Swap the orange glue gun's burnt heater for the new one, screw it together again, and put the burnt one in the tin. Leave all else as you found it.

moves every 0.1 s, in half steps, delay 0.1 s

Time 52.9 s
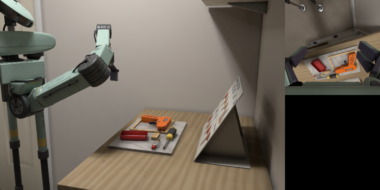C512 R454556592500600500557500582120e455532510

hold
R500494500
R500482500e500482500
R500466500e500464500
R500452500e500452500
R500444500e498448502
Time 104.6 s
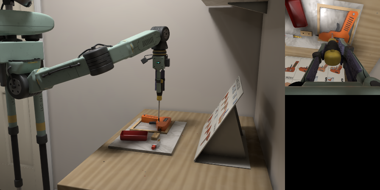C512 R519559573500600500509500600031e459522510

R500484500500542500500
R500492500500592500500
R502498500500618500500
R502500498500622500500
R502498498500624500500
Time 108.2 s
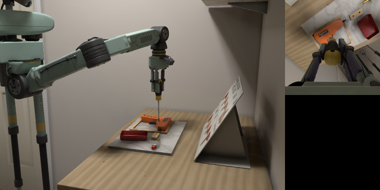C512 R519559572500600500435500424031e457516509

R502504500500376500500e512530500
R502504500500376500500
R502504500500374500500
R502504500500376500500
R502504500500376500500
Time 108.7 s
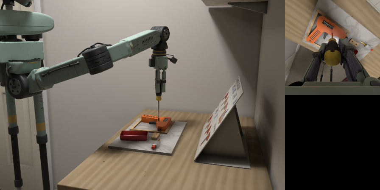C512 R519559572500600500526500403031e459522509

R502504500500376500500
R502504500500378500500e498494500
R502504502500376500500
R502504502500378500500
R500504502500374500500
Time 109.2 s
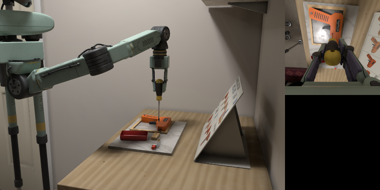C512 R520559572500600500599500488031e459522509

R500504502500374500500e500498500
R500504502500376500500e496488499
R500504502500376500500
R500504502500376500500
R500502502500384500500
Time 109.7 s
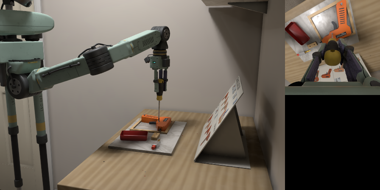C512 R520559573500600500556500583031e459522510

R500492500500426500500
R500484500500478500500
R500484500500542500500
R500492500500592500500
R500498498500616500500
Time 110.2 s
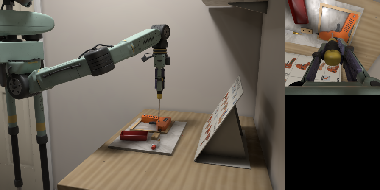C512 R520557573500600500517500599031e460522511

R502498498500620500500
R500498498502622500500
R500500498502622500500
R500500498500622500500
R500500498500622500500
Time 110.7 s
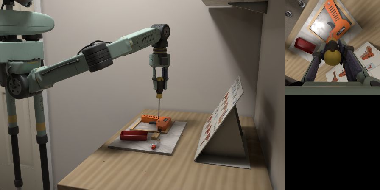C512 R520557572500600500590500544031e458519510

R500500500500620500500e496492499
R498500498500624500500
R498498500500624500500
R498498500500624500500
R498500500500620500500
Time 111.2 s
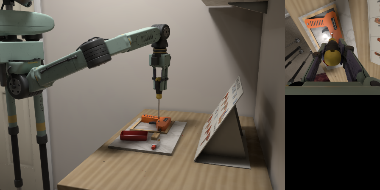C512 R519557572500600500573500432031e457515510

R500500500500624500500
R498500500500622500500
R498498500500622500500e500500498
R498498500500622500500
R500500500500620500500e498496500
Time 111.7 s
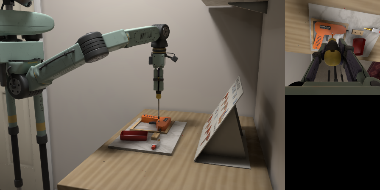C512 R519557572500600500484500401031e455511510

R500500502500624500500e496494503
R498500502500622500500e504510499
R500500502500624500500
R500502502500614500500e498496500
R500508502500574500500
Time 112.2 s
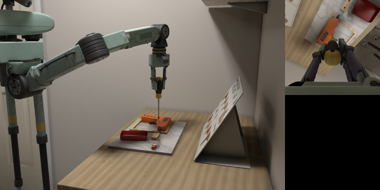C512 R519557573500600500402500478031e455511511

R500518500500530500500
R500516498
hold
hold
hold
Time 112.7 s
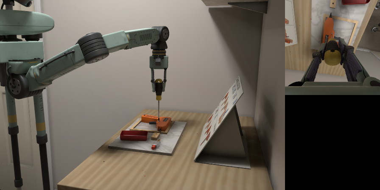C512 R519559573500600500401500511031e455511510

R502504500500452502500
R500504498500404500500
R500504498500378500500
R500504498500378500500
R502504498500376502500
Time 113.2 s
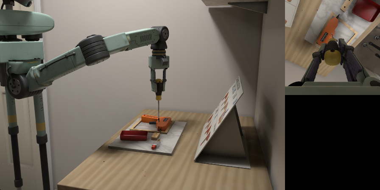C512 R519559573501600500409500459031e456514509

R502504498500374500500
R502504498500376500500
R502504500500374500500
R502504500500376500500
R502504500500376500500
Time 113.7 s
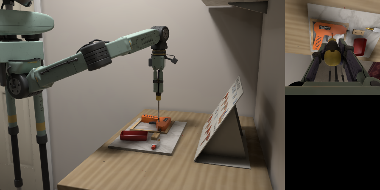C512 R519559572500600500493500400031e458518509

R502504500500376500500
R502504500500376500500
R502504500500378500500
R502504502500378500500
R502504502500374500500e500500502
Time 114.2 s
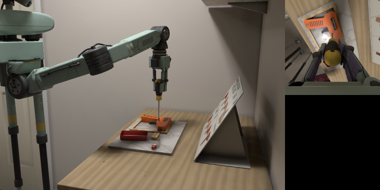C512 R519559572500600500585500448031e459522509

R502504502500376500500
R500504502500378500500
R500504502500376500500
R500504502500374500500e498496498
R500504500500376500500
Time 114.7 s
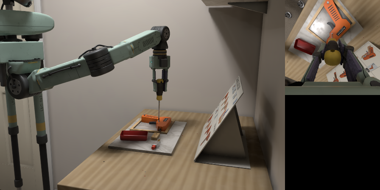C512 R520559572500600500591500542031e460524510

R500504500500376500500
R500502502500384500500
R500492502500424500500
R500484500500478500500
R500484500500542500500
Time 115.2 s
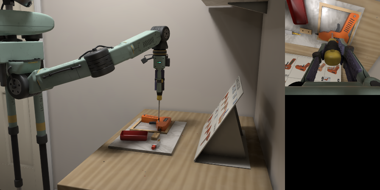C512 R520559573500600500506500600031e460524510

R500492498500592500500
R502498498500618500500
R502500498500622500500
R502498498500622500500
R500500498502624500500
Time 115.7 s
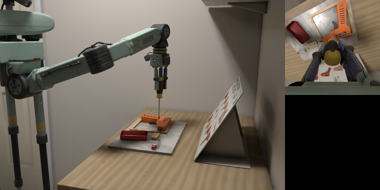C512 R520556572500600500571500570031e459520511

R500500498502624500500
R498500498500624500500
R498498500500620500500
R498498500500620500500
R500498500500622500500
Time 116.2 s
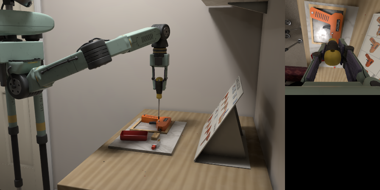C512 R520557572500600500598500480031e457516510

R500500498500620500500
R498500500500622500500
R498500500500622500500
R498498500500624500500e496492499
R498498500502622500500e501504496
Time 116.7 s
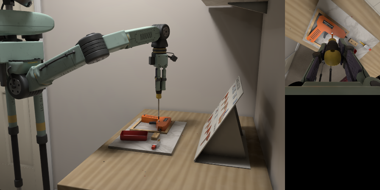C512 R519557572500600500517500401031e455511511

R498500500500622500500
R500500502500622500500e498496502
R500500502500620500500e504508501
R500500502500622500500e504510499
R500500502500622500500
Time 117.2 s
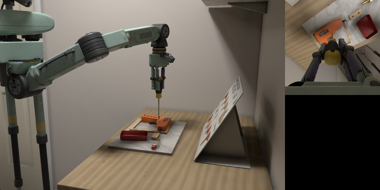C512 R519556572500600500421500439031e455511510

R500500502500614500500
R498510500500574500500
R500518500500528500500
R500516500
hold
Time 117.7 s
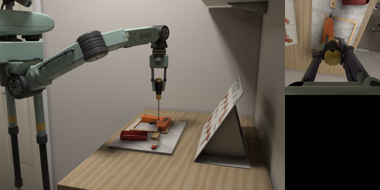C512 R519558573500600500401500510031e454510511

R500504500500500500500
hold
R500504500500492502500
R500504498500452500500
R500504498500408500500
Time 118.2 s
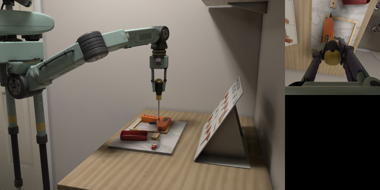C512 R519559573500600500400500509031e454510511

R500504498500382502500
R502504498500376502500
R500504498500378500500
R500504498500376500500
R502504498500374500500
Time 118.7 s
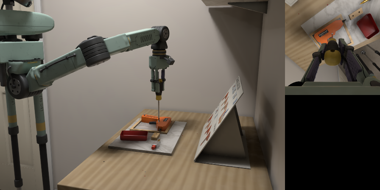C512 R519559572500600500434500425031e456515509

R502504498500376502500
R502504500500376502500
R502504500500374500500
R502504500500376500500
R502504500500376500500
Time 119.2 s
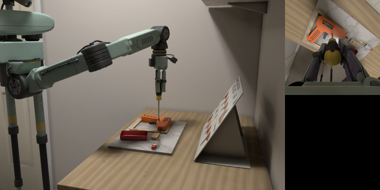C512 R519559572500600500536500407031e458519509

R502504500500374500500
R502504500500376500500
R500504502500374500500
R500504502500376500500e500498502
R500504502500376500500
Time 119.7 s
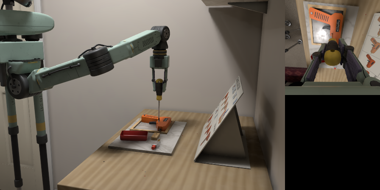C512 R520559572500600500599500489031e460523509

R500504502500376500500
R500504502500376500500
R500504502500376500500e500494502
R500504500500376500500
R500502500500384500500
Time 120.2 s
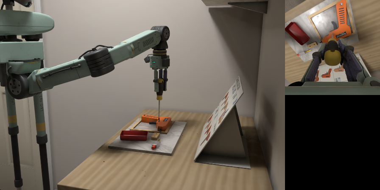C512 R520559573500600500556500583031e460523510

R500492500500426500500
R500484500500476500500
R500484500500542500500
R500492500500592500500
R502498498500616500500
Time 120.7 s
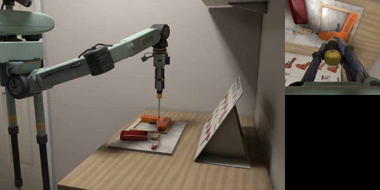C512 R519556573500600500517500598031e460522510

R502498498500622500500
R500500498500622500500
R500500498500624500500
R500500498500622500500
R500498498502620500500
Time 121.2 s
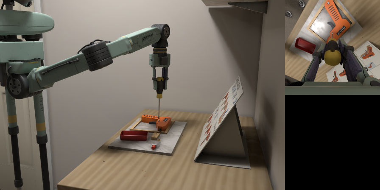C512 R520556572500600500595500532031e458518510

R500498498502622500500
R498498500500620500500
R498500500500620500500
R498500500500622500500
R498500498500624500500
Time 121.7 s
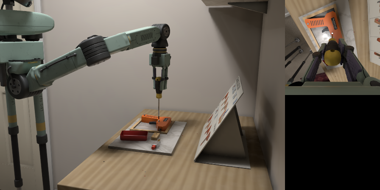C512 R519556572500600500574500433031e456513510

R498498500500622500500e496490501
R498500500500622500500e502506498
R500500500500622500500
R500500500500622500500e498496500
R498498502500624500500e498496500
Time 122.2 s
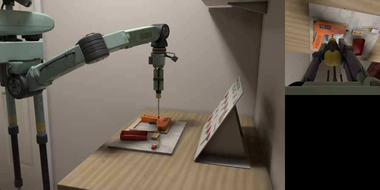C512 R519557572500600500475500403031e455511510

R498500502500622500500e504508499
R500500502500622500500
R500500502500622500500e502504502
R500500502500614500500
R500510502500574500500e504508499
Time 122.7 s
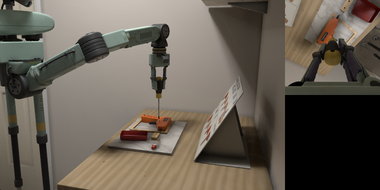C512 R519556573500600500402500478031e455511511

R500518500500530500500
R500516500
hold
R500504500
hold
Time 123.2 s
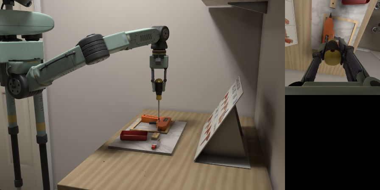C512 R519559573500600500401500511031e456512510

R500504500500492500500
R500504498500454500500
R500504498500410502500
R500504498500388502500
R500504498500380502500
R500504498500378500500
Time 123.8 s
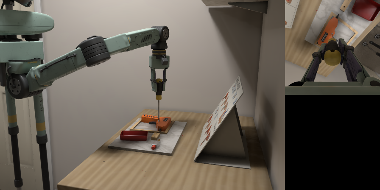C512 R519559573500600500404500471031e456515510

R502504498500378502500
R502504498500380502500
R502504498500382500500
R500504498500382500500
R502504500500378500500
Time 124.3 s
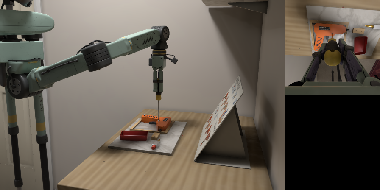C512 R519559572500600500487500401031e458519509

R502504500500380502500
R502504500500382502500
R500504500500380500500
R500504500500378500500e500502500
R502504500500378500500
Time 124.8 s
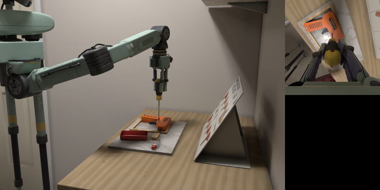C512 R519559572500600500579500439031e459523509

R502502502500386500500
R500492502498426500500
R500482500500470500500
R500482500500494500500
hold
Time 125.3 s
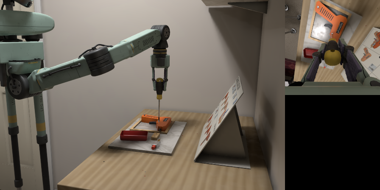C512 R520557572500600500600500509031e460522510

hold
hold
R501486484498504500500
R502476465494508499500
R506482432487514498500
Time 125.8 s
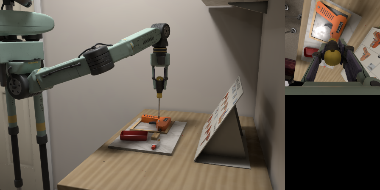C512 R520555571500600499600500508031e459521510

R508500403480518500500
R509508384478522502500
R510508386478522502500
R508508387476522502500
R509508382476522502500
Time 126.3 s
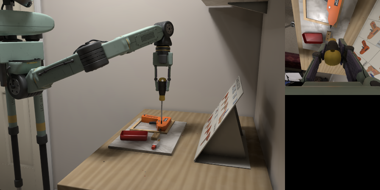C512 R522554548498599484600500492031e455518503

R509508384476522504500
R510510388478522504500
R506530409482518503500
R504550436486512503500
R502560467492506501500e497512486
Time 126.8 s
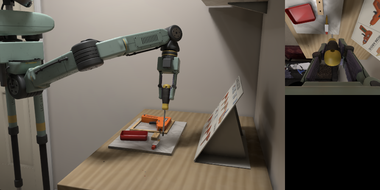C512 R524558520491594467596500473031e452517497

R502550491e497500494
R500536500e497496496
R501520504e500502498
R501512508502500500500
R505510517504500499500
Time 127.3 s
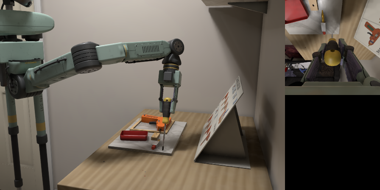C512 R524569515489593464596500471031e451519495

R510514531508500499500
R512524543513500495500
R515534550517500495500
R516542552519500494500
R518554556523500494500
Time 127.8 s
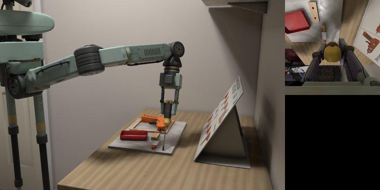C512 R526573522490594469595500470031e454522497

R518562552523500492500
R515568546523500492500
R512570541521500494500
R510570533521500494500
R508564523519500492500
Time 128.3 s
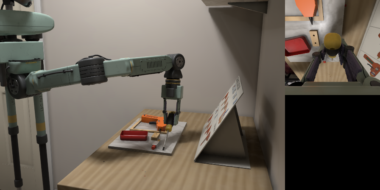C512 R530589536495599487595500470031e456532497

R505554515517500493500
R502544510513498495500
R503530506511498496500
R503520504
R502510502506500499500
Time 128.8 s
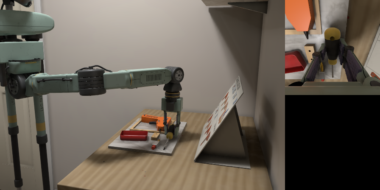C512 R531601540499600497595500470031e455540493

hold
hold
hold
R500502500502500498516
hold
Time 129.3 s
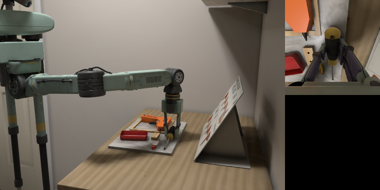C512 R532602540499600499595500470030e455541492

R500502500502500500500
R500500500
hold
hold
hold
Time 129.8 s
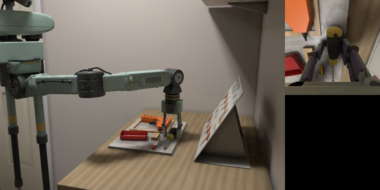C512 R532603540500600500595500470047e455541492

hold
R500474500
R499448504500500500524
R495438525
R488448555
R481470585
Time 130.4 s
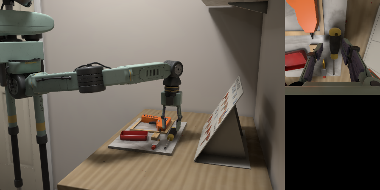C512 R531593543500600500595500470053e455537493

R478488604500498500500
R476500614
R477504608
R481520585
R488534555
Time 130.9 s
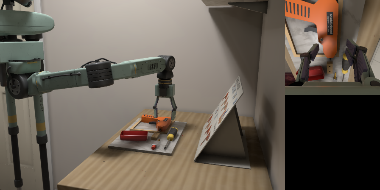C512 R525591569500600500596500471071e461534505

R493538526
R498526509
R500512500
hold
hold
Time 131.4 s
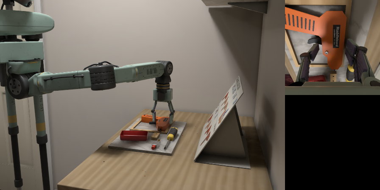C512 R524598574500600500596500471071e463538508

R500500500500500500460
R500500500500500500460
R500500500500500500460
R500500500500500500460
R500500500500500500460
R500500500500500500490
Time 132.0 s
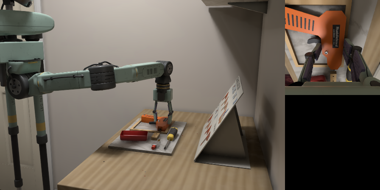C512 R524598574500600500596500471056e462538508

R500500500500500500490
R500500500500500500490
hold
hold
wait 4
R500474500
